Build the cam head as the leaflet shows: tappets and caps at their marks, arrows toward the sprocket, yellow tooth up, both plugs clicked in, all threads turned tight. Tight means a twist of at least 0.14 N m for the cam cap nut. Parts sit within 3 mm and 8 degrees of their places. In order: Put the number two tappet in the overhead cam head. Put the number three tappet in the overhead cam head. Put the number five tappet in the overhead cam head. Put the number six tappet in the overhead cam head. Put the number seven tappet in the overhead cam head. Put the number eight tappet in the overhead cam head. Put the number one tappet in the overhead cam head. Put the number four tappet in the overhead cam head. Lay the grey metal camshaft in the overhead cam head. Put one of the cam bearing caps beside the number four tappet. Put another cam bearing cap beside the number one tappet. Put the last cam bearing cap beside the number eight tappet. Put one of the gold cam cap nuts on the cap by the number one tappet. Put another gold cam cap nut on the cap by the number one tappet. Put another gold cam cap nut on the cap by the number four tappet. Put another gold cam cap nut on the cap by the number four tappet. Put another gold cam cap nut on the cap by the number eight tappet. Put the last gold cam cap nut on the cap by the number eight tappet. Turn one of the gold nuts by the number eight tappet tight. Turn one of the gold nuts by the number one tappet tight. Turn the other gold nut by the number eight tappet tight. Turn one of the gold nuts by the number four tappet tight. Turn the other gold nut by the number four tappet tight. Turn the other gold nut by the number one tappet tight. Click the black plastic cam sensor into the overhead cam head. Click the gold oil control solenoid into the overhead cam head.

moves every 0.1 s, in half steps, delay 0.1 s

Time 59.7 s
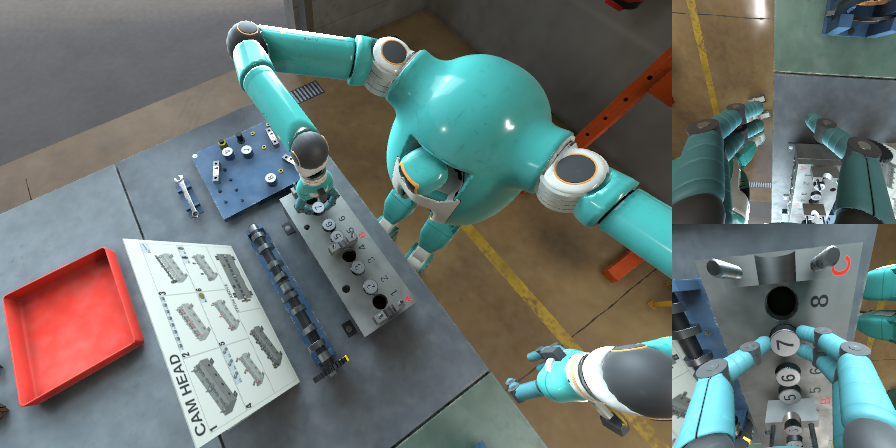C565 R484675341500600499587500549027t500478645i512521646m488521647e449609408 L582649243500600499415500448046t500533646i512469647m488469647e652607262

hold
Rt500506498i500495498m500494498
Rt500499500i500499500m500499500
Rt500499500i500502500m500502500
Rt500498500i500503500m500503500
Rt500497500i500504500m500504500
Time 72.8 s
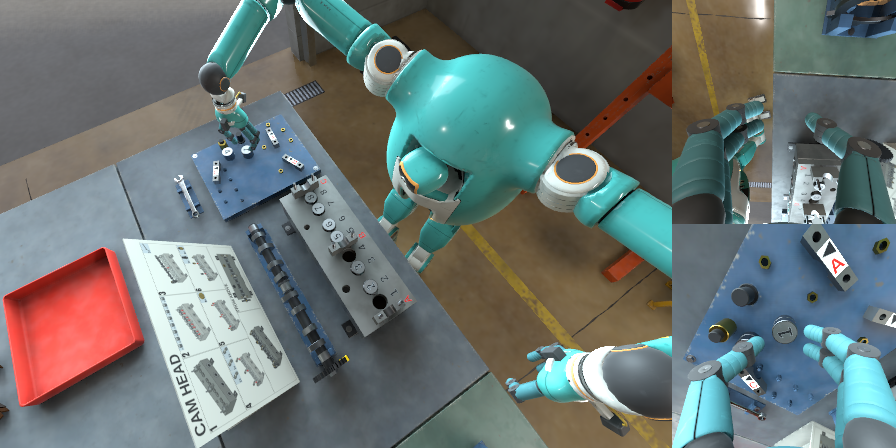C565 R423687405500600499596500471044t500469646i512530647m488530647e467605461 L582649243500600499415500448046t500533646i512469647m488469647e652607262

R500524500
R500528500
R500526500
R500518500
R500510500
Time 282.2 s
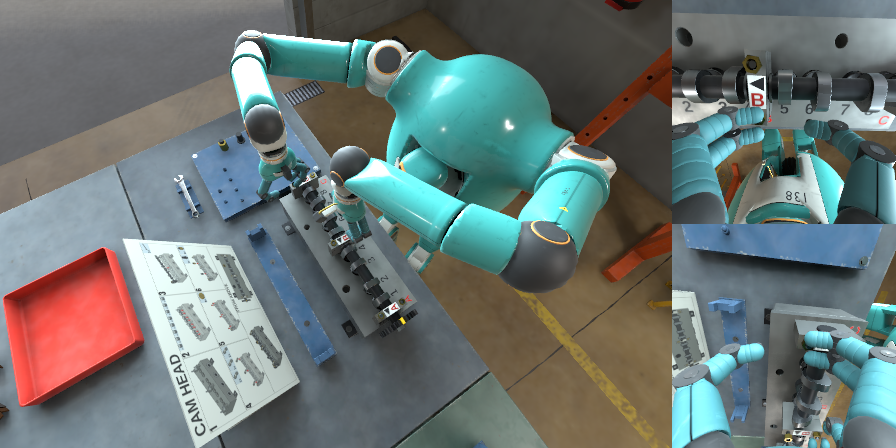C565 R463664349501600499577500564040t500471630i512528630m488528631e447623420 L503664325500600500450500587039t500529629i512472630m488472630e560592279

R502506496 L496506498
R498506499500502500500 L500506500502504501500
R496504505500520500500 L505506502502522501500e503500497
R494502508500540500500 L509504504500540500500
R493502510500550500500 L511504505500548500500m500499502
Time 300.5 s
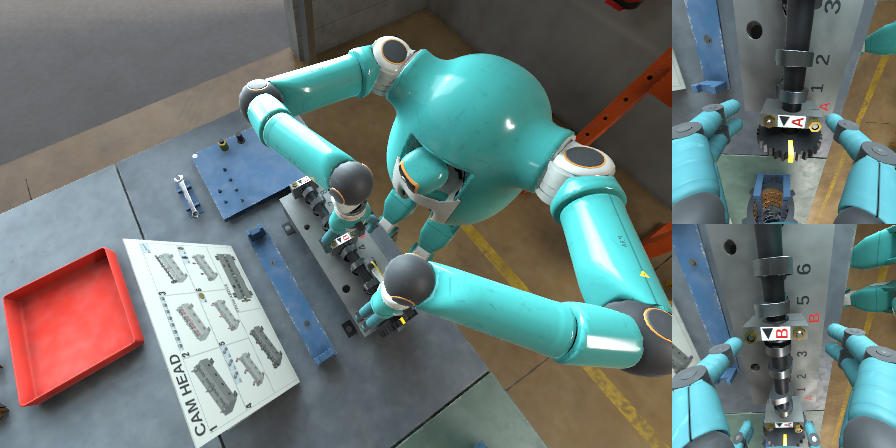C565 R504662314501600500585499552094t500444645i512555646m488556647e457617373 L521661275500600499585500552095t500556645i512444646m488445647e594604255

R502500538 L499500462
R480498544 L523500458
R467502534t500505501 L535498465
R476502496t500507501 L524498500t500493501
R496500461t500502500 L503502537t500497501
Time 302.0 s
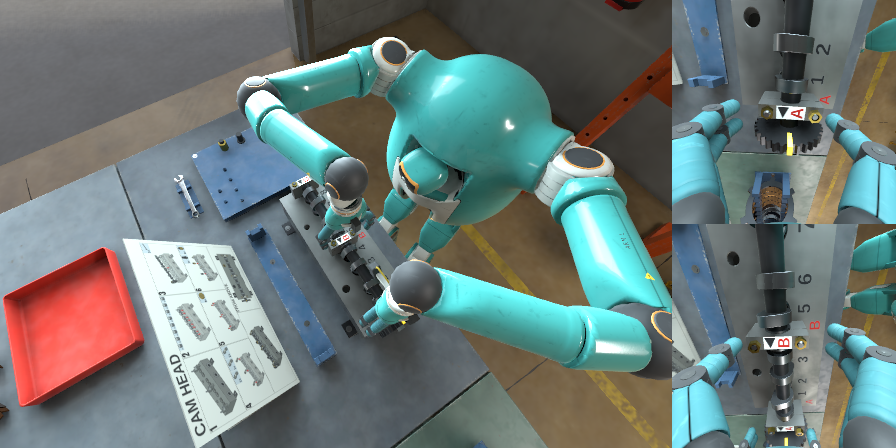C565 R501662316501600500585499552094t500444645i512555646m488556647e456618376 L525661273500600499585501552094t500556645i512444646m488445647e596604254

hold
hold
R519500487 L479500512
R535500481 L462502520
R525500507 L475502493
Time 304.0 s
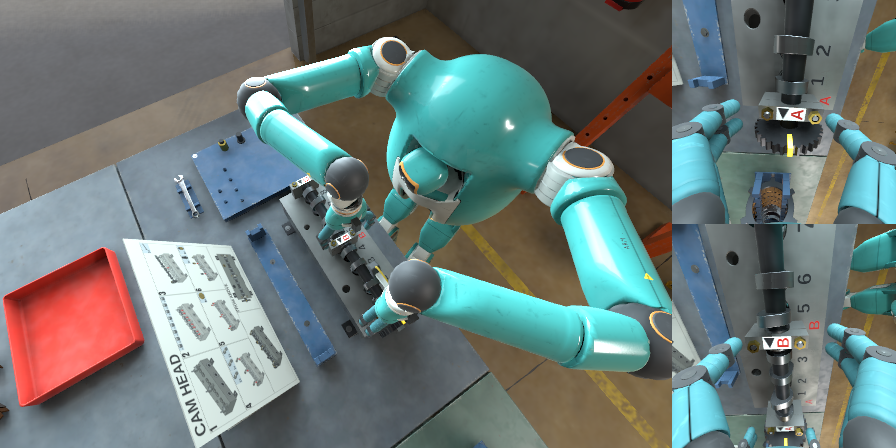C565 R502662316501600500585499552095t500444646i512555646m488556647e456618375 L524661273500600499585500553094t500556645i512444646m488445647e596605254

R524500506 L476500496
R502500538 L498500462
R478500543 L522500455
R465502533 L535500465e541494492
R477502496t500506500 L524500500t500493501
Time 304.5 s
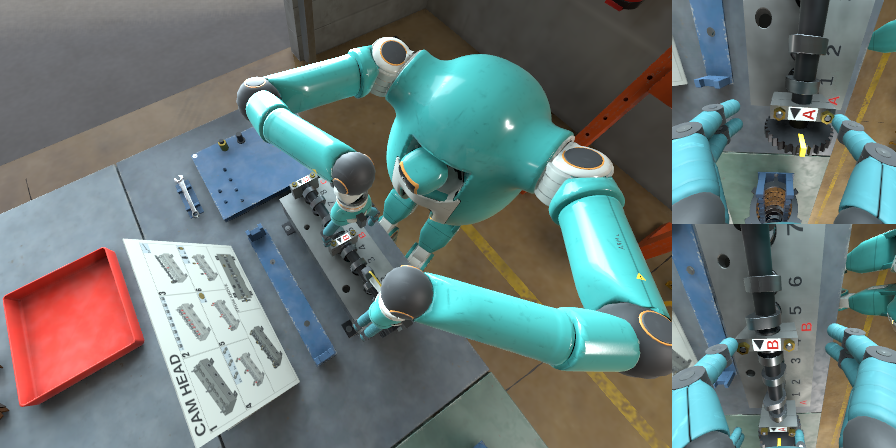C565 R503662320501600499585500552098t500441646i512555646m488556647e456618375 L523661269500600499585500553099t500560645i512444646m488445647e594606255

R497500463t500502500 L503500537
R520500456 L478502543t500499500
R536500470t500499500 L464500530t500501500
R525500507 L476500496
R502500538 L498500462
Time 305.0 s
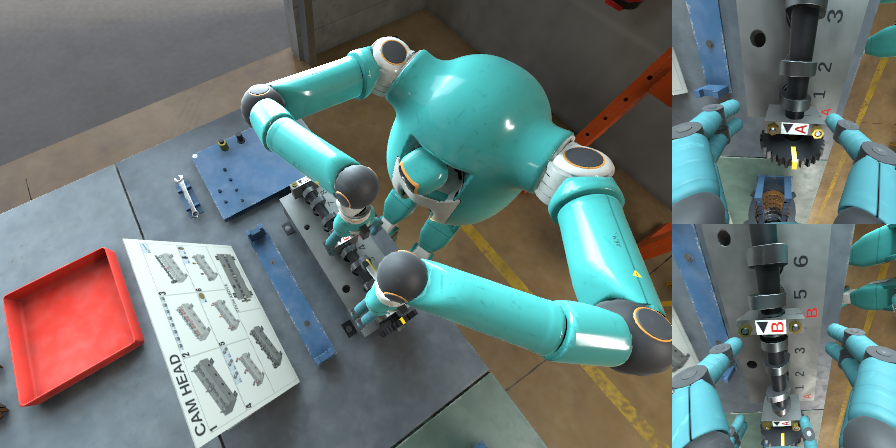C565 R506662314501600500585499552095t500444646i512555646m488556647e458618371 L520662276500600499585500552095t500556645i512444646m488445647e592604256

R478500543e477494547 L522500455
R465502533e478496545 L537498466t500496501
R477502496t500507501 L526498501t500492501
R497502463t500502500 L503502537t500497500
R520498456 L477500542
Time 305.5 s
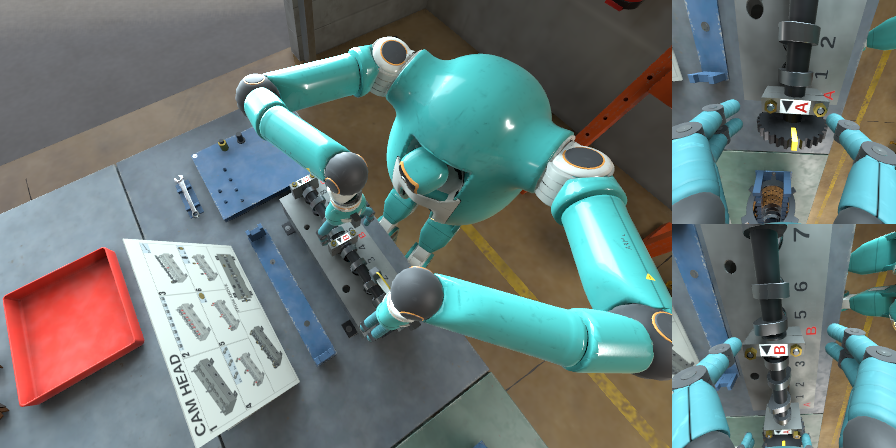C565 R501662319501600500585499552095t500444646i512555646m488556647e455618378 L525662271500600499585500553095t500556645i512444646m488445647e597605254

R536500470 L463502529t500501500
R524500506 L476500496
R502500538 L499500464
R478500543 L523500458e532496492
R465502535 L537498466
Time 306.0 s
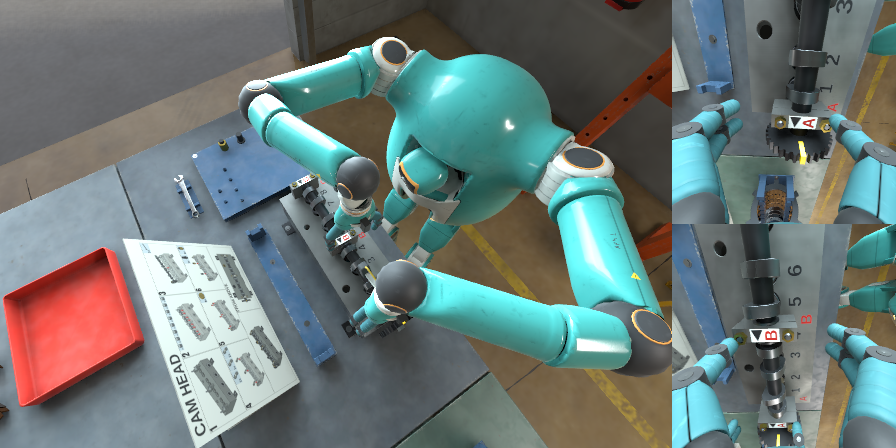C565 R505662318500600499585500552101t500438644i512555646m488556647e457617373 L520662272500600500585500553101t500562645i512444646m488445647e592605255

R477502498t500506501 L524498500t500493501
R498500462t500502500 L502502534t500497500
R521500454 L478502543t500499500
R536500470 L464500530
R524500506t500499500 L476500496t500501500
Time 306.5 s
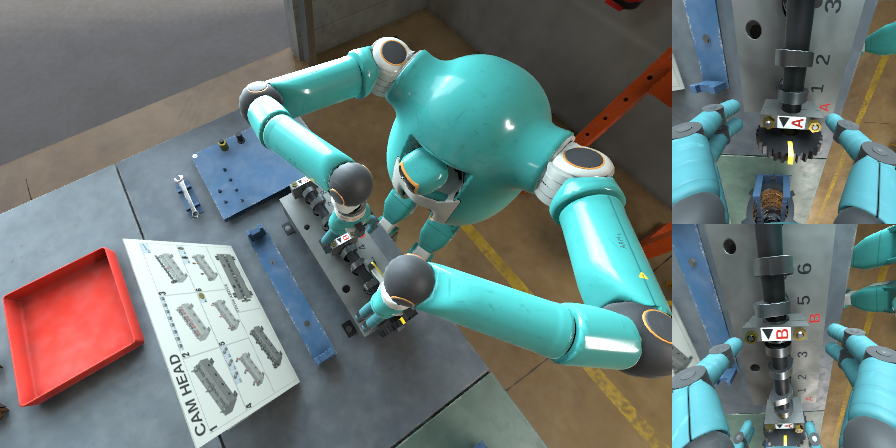C565 R504662314501600500585499552094t500444645i512555646m488556647e457618373 L522662275500600499585500552094t500556645i512444646m488445647e594604255

R502500538 L498500462
R478500545 L522500455
R465502535t500504501 L537500466
R477502496t500506501 L524500500t500493501
R498500462t500502501 L503500537
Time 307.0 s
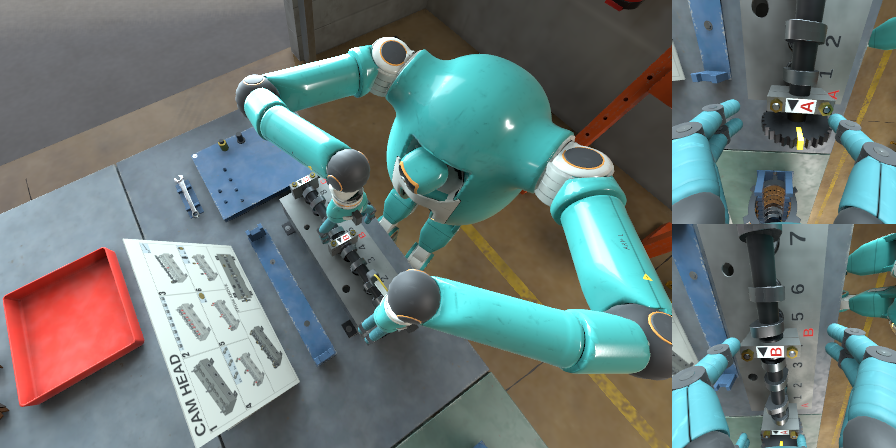C565 R501662321501600499585500552096t500442645i512555646m488556647e454618378 L525662269500600499585501553097t500558645i512444646m488445647e596605254

R520500456e523492460 L478500543t500499500e469490510
R535500472 L464500530
R524500506 L476500496
R503502537 L498502462
R478500543 L522500455
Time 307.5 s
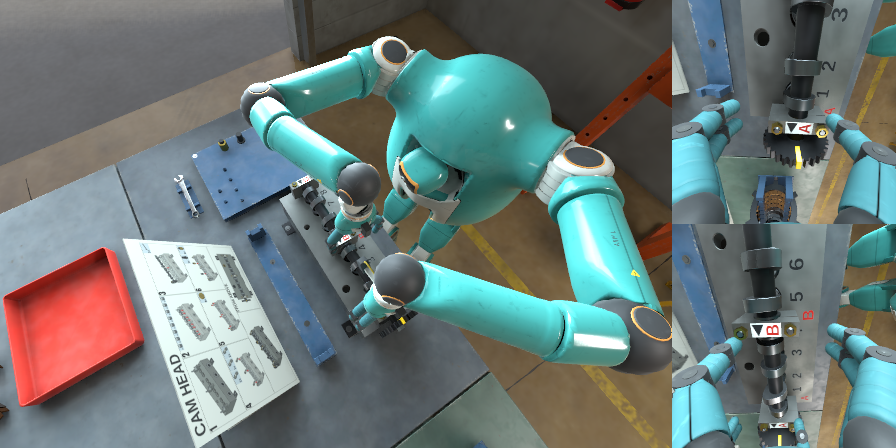C565 R506662316501600500585500552096t500443646i512555646m488556647e458618371 L520662273500600499585500552095t500557645i512444646m488445647e591604256

R465502535t500504500 L535498465
R477502496t500506500 L523498502t500493501
R494500464t500502500 L507500534t500497501
R501500470 L499502530t500500501
Rt500499500 Lt500501500
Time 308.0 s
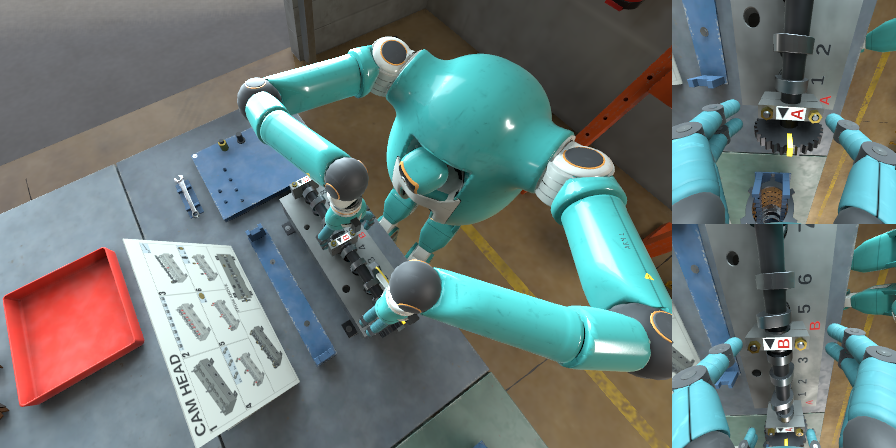C565 R501662316501600500585499552095t500444645i512555646m488556647e456618376 L525662273500600499585500552094t500556645i512444646m488445647e596605254

hold
hold
hold
hold
R519500487 L479500512
R536500479 L463500518
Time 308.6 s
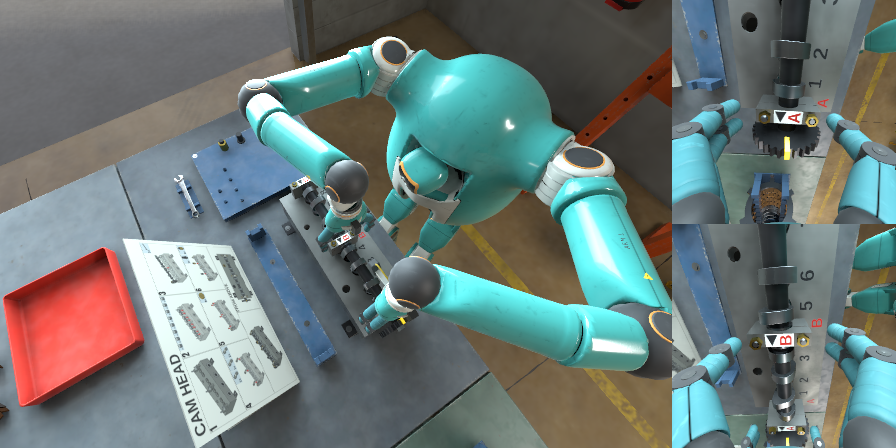C565 R501662316501600500586500552095t500443645i512555646m488556647e456618375 L525662273500600499585500553095t500557645i512444646m488445647e596605255

R526500505 L475500493
R502500538 L498500462
R478500545 L522500457
R465502533t500505501 L537500466t500496501
R478502495t500506501 L526500501t500492501e524492495
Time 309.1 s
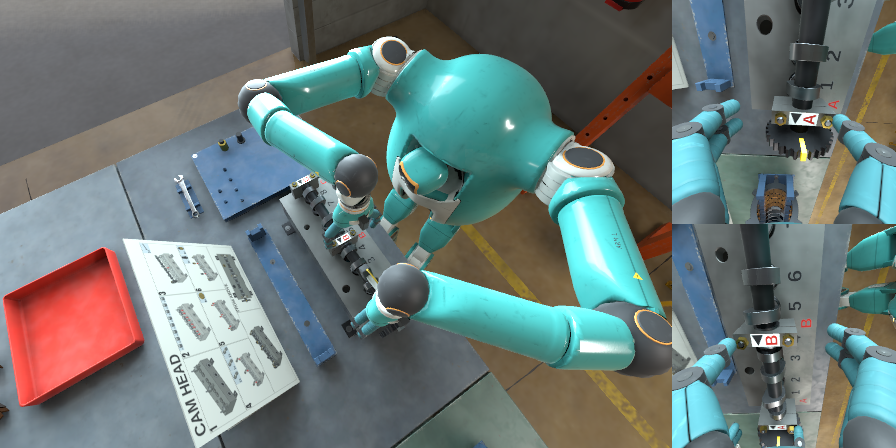C565 R504662320500600499585500552100t500438645i512555646m488556647e456618376 L521662270500600499585500553101t500563644i512444646m488445647e594606255

R498500462t500502500e511496476 L503502537t500497501e494488504
R520500456e523492460 L478502543t500499500
R533498471 L463498529
R524502506 L476500494
R502502538 L499502462t500501500
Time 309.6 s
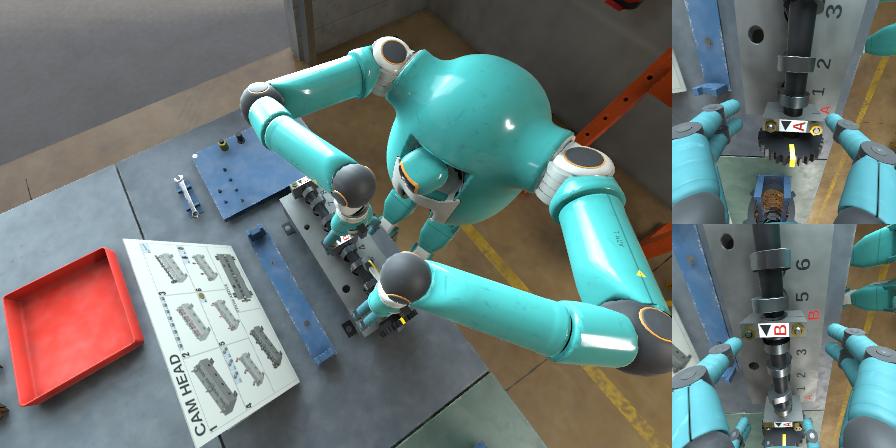C565 R505662314501600500585499552095t500444645i512555646m488556647e458618371 L520662276500600499585501553094t500556646i512444646m488445647e592604256

R478498543 L522500455
R465502535 L535500465
R477502496t500505501 L523500502t500493501
R498500462 L503500537
R520500456 L478500543t500499500
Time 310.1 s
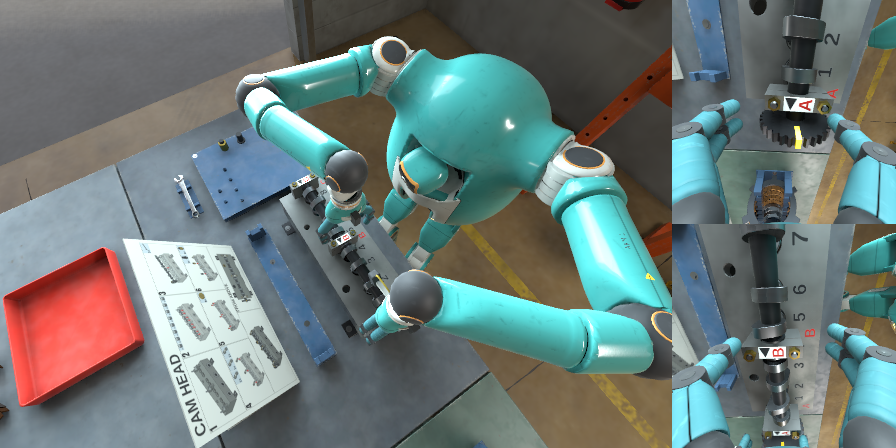C565 R501662320501600499585500552095t500443645i512555646m488556647e455618378 L525662270500600499585501553096t500558645i512444646m488445647e597605254

R535500472 L464500530
R524498506t500499500 L476500496
R502500538 L498500462
R478500543 L522500455
R467502534t500504501 L535500465
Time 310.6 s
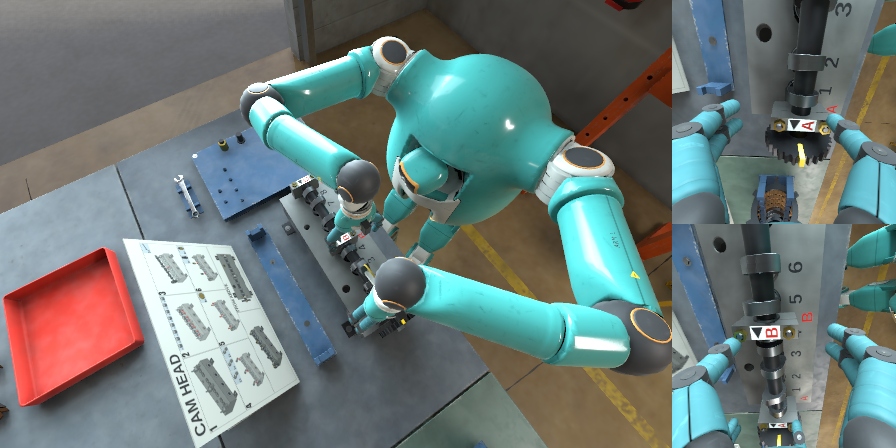C565 R506662317500600499585500552099t500439645i512555646m488556647e457618373 L520662272500600500585500553099t500560645i512444646m488445647e592605255

R477502496t500506501 L524500500t500493501
R496502461 L503500537
R520500456t500501500 L478500543t500499500e469490510
R535498472 L464500530
R524498506e505490494 L476500496t500501500
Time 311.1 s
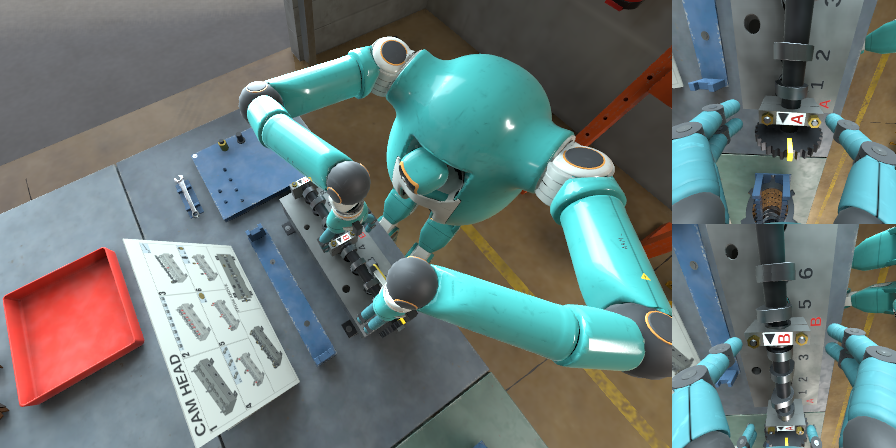C565 R502663316501600500586499552095t500444646i512555646m488556647e457619373 L524662273500600499585500552094t500556645i512444646m488445647e594605255

R502500538 L498500462
R478500543 L522500455
R465504535 L537500466
R477504496t500505501 L524500500t500493501
R498500462 L501500536
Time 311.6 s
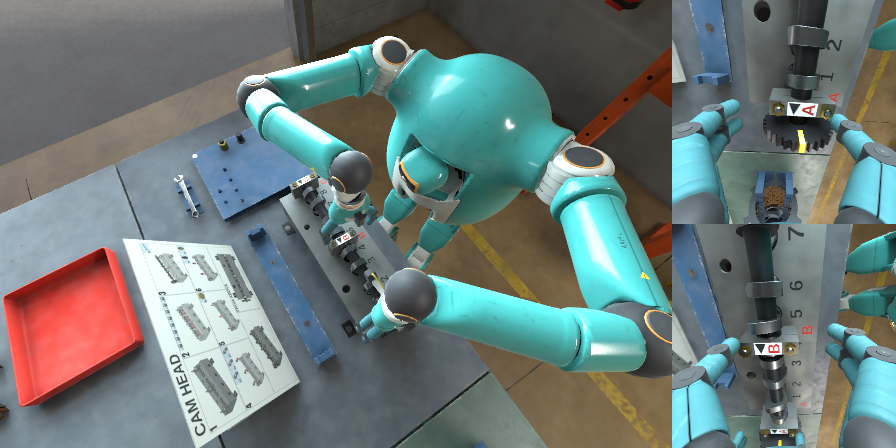C565 R502662321500600499585500552096t500442645i512555646m488556647e455618378 L524662269500600499585500553098t500559645i512444646m488445647e596605254

R520500456 L478502543t500499500
R535500472t500499500 L464500530
R524500506 L476498496
R502500538 L497500463
R478500543 L522500455
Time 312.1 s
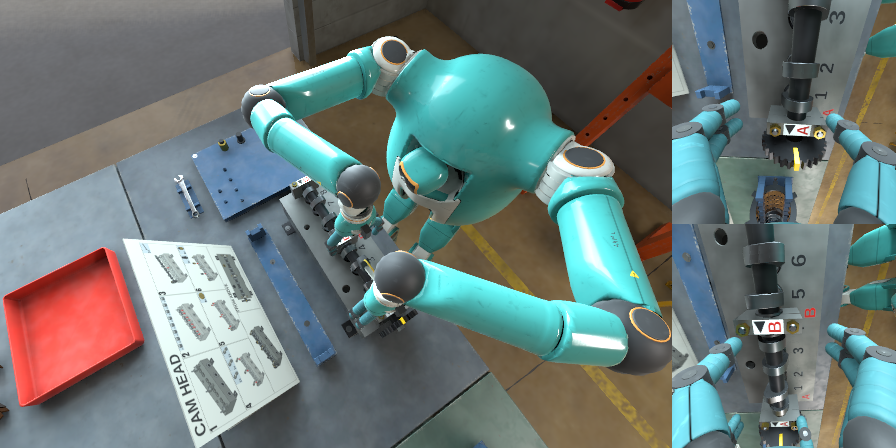C565 R506662315501600500585500552095t500443646i512555646m488556647e458618371 L519662275500600499585500552095t500556645i512444646m488445647e591605256

R465502533t500505500 L538500464
R478502495t500506501 L527502499t500493501e526492496
R498500462t500502500 L504502535t500497501
R520500456 L477500542t500499500
R535500472 L464500530
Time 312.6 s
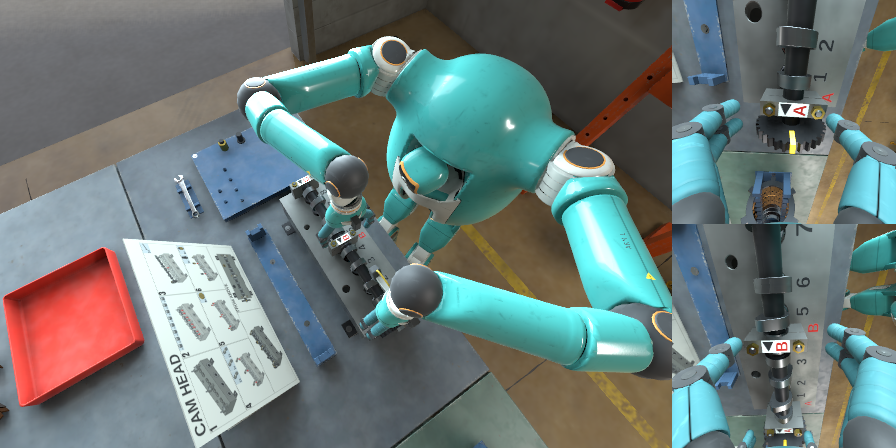C565 R502662317501600500585500552095t500444646i512555646m488556647e456619375 L524662272500600499585501553095t500556645i512444646m488445647e596604255

R524498506 L476500496t500501500
R502500538 L497500463
R478502545 L522500455
R465502535 L537498466
R477502496t500505501e492496512 L524500500t500493501
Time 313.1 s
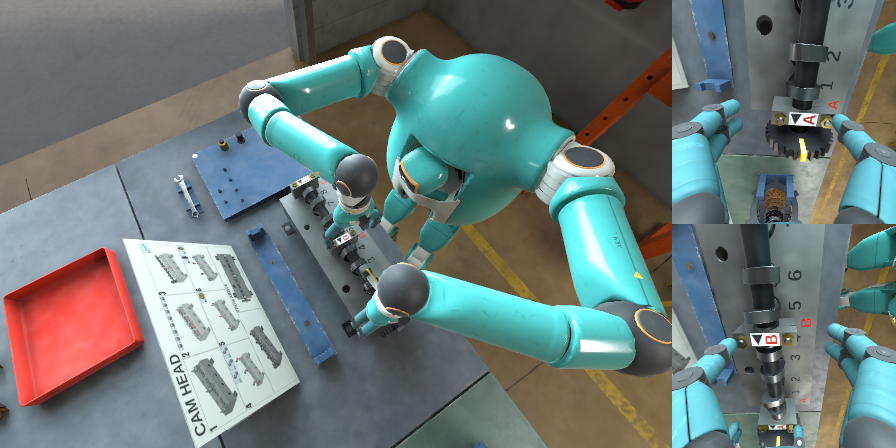C565 R504662319500600499585500552099t500439645i512555646m488556647e456619375 L522662270500600499585500553101t500563644i512444646m488445647e594605255

R498500462 L504502535
R520500456 L478502543t500499500e469492510
R534498469t500499500 L464498532
R524500506t500499500 L476498496
R502502538 L498504462
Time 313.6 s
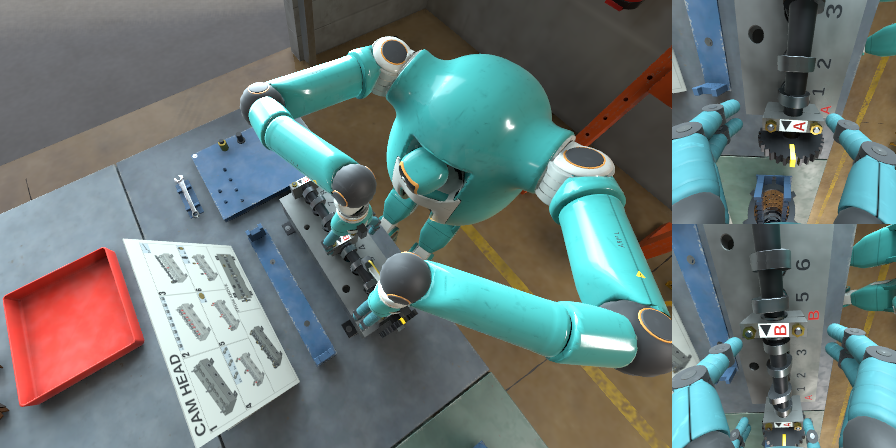C565 R505662313501600500585500552095t500444646i512555646m488556647e458618371 L520661276500600499585501552095t500556645i512444646m488445647e592604256

R478500543 L522500455
R467502534t500504501 L538498464
R477502496t500506501 L525500498t500493501
R492500464t500502500 L507502534t500497501
R501500470 L498500530t500499500
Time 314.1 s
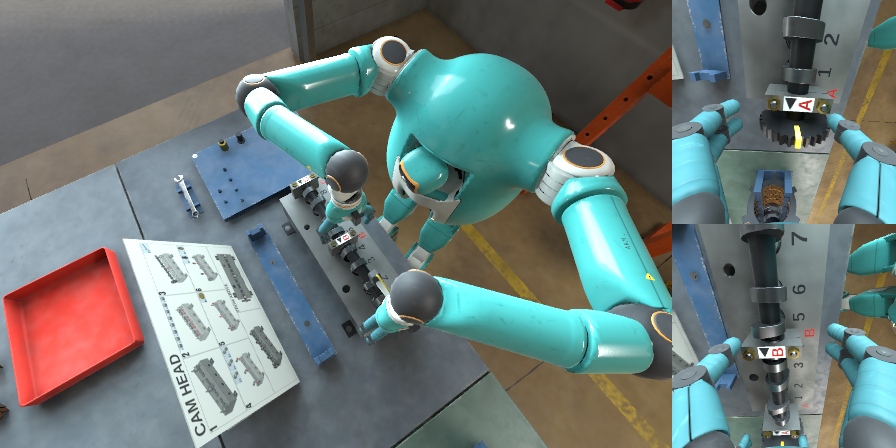C565 R501662320501600499585500552095t500443646i512555646m488556647e455618378 L525662269500600499585500553095t500557645i512444646m488445647e597605254

R500500489 L499500513t500501500
hold
L500500500
hold
hold
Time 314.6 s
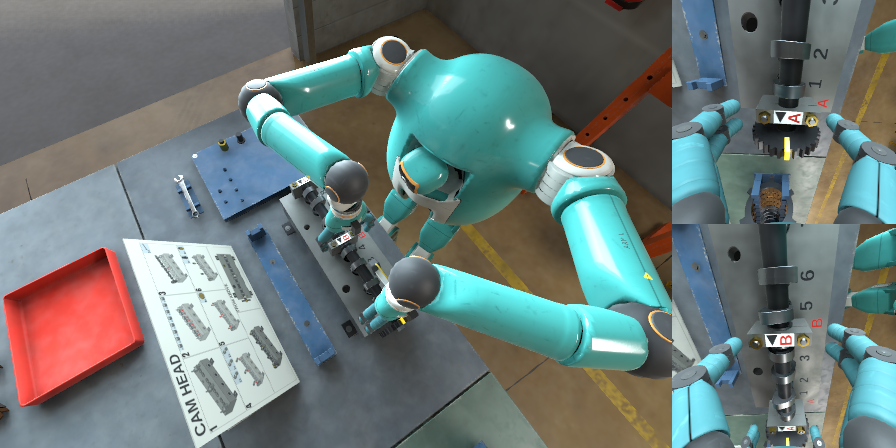C565 R501662316501600500585500552095t500444645i512555646m488556647e456618375 L524662273500600499585501553095t500557646i512444646m488445647e596605255

R521500488 L481500513
R538500480 L463500518
R524500504 L475500493
R501500538 L498500462
R478500545 L522500457
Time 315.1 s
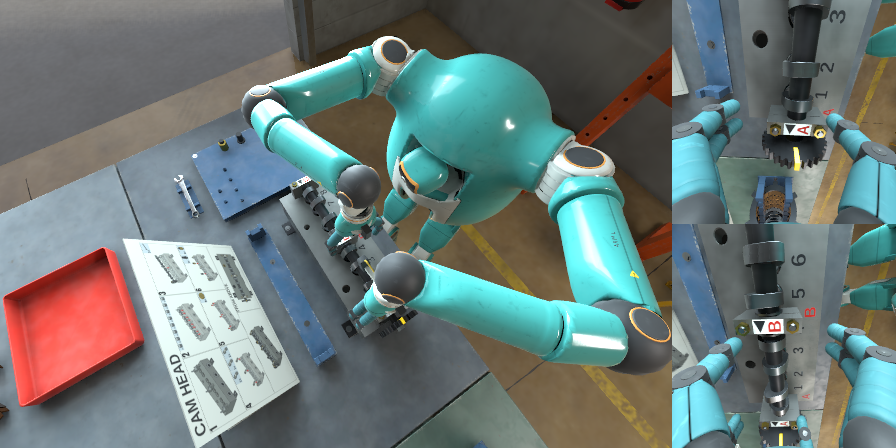C565 R506662315501600500586500552095t500444645i512555646m488556647e458618371 L519662274500600499585500552095t500557646i512444646m488445647e591605256

R466502535 L537500466t500496501e542494490
R478502495t500505501 L526502501t500492501
R496500461t500501500 L504500535t500497500
R520498456 L477498542
R535500472 L464500530t500501500
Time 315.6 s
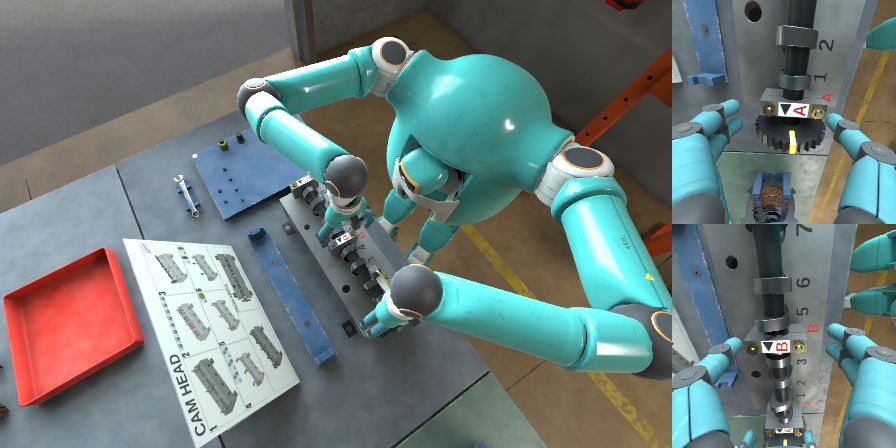C565 R501662317501600500585500552095t500444645i512555646m488556647e456619375 L524662272500600499585500553094t500556645i512444646m488445647e596604255

R524500506e505492494 L476502496
R502500538 L498500462
R478500543 L522500455
R465504533 L537500466
R476504496t500505501 L524504500t500493501
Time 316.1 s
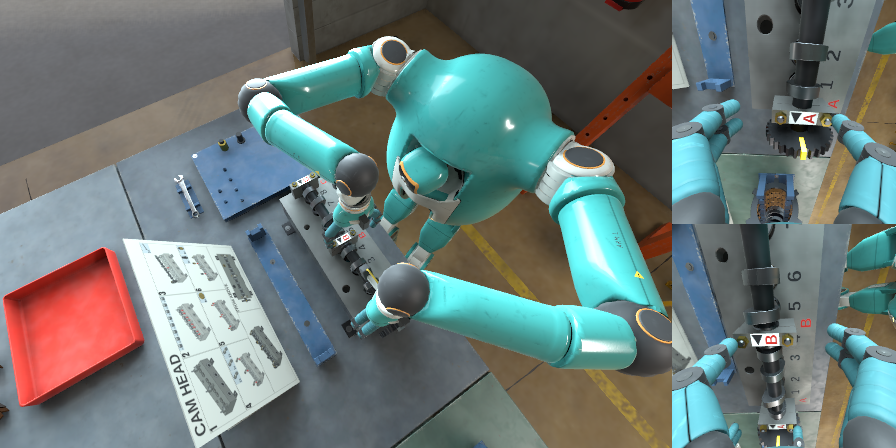C565 R504662320500600499585500552099t500440645i512555646m488556647e456618375 L522661270500600499585500553101t500562645i512444646m488445647e594605255

R498500462t500502501 L501500536t500497500
R522500457 L478500545t500499500
R535500472t500499500 L464500530
R524500506 L476500494t500501500
R503500537 L498500462
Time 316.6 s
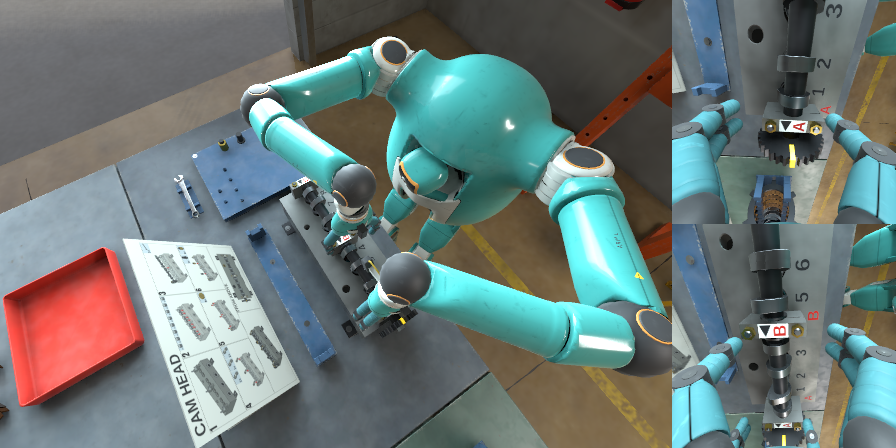C565 R505662314501600500585499552095t500444646i512555646m488556647e458619371 L520662275500600499585500553095t500556645i512444646m488445647e591605256

R478500543 L522500457e532496492
R465502533t500504501 L538500464
R476502496t500506501 L526502501t500493501
R498500462t500502500 L504502535
R522500457 L478500543t500499500
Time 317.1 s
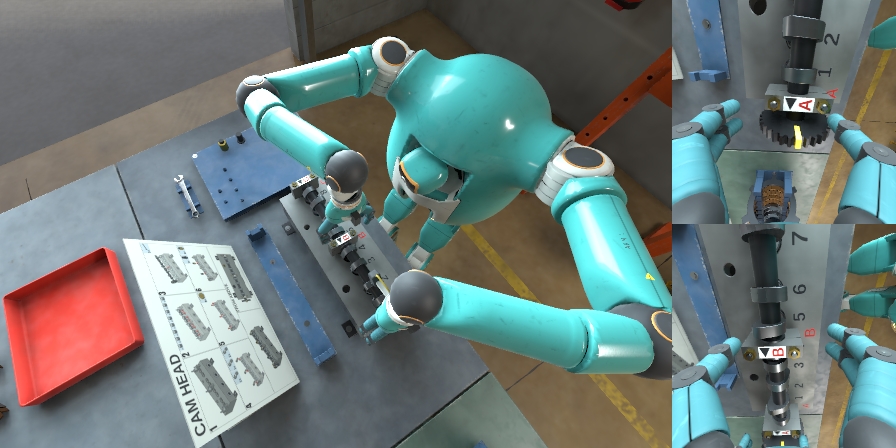C565 R501662320501600499586500552095t500443646i512555646m488556647e455619377 L525662270500600499585500553096t500557645i512444646m488445647e597605254

R535500472 L464500530
R524500506 L476500494
R503500537 L498500462
R478500543e475496546 L522500457
R465502535 L535500465
